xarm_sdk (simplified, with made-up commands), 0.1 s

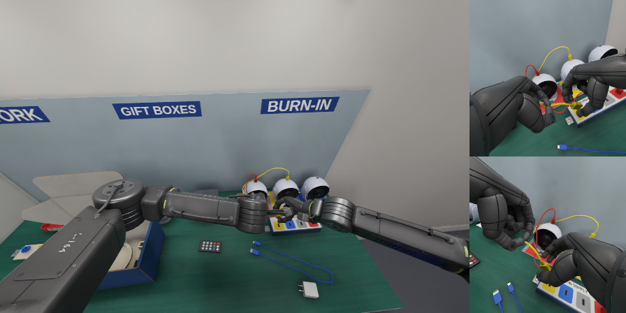R 427 -186 948, -2 47 -88, 100 7 1, 24, tips 13 21 104, 20 58 105, 5 57 106, -9 34 55, -17 33 50. L 428 -138 976, 0 -37 -93, -100 -1 0, 0, tips 14 -33 91, 16 -44 92, 6 -38 54, -9 -35 48, -18 -34 44. Base. Camera 139 -9 1460, 78 -6 -63, -8 -100 0
right.set_servo_cartesian([427.1, -186.3, 948.2, 179.5, -28.2, 94.1])
right.set_gripper_position(254)
right.move_thumb(12.9, 20.9, 104.0)
right.move_index(19.8, 57.8, 105.1)
right.move_middle(5.0, 57.4, 105.7)
right.move_ring(-8.5, 34.1, 55.4)
right.move_little(-17.5, 32.6, 49.8)
left.set_servo_cartesian([427.5, -138.1, 976.3, 179.9, -21.9, -89.6])
left.set_gripper_position(0)
left.move_thumb(14.5, -33.1, 91.1)
left.move_index(15.8, -44.1, 91.9)
left.move_middle(5.6, -37.7, 53.9)
left.move_ring(-8.7, -35.3, 48.2)
left.move_little(-18.1, -34.2, 44.1)
base.move(0.0, 0.0, 0.0)

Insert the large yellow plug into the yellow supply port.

right.set_servo_cartesian([426.9, -186.4, 948.3, 179.5, -28.1, 94.1])
right.set_gripper_position(202)
right.move_thumb(12.9, 24.9, 104.0)
right.move_index(19.8, 53.8, 105.1)
right.move_middle(5.0, 51.4, 104.7)
right.move_little(-17.9, 32.6, 50.3)
left.set_servo_cartesian([427.5, -138.2, 976.3, 179.9, -21.9, -89.6])
left.set_gripper_position(1)
left.move_thumb(15.5, -38.2, 88.5)
left.move_index(16.6, -39.8, 89.8)
left.move_ring(-8.9, -35.5, 48.0)
left.move_little(-17.6, -34.0, 44.8)
base.move(-0.1, 0.0, 0.0)
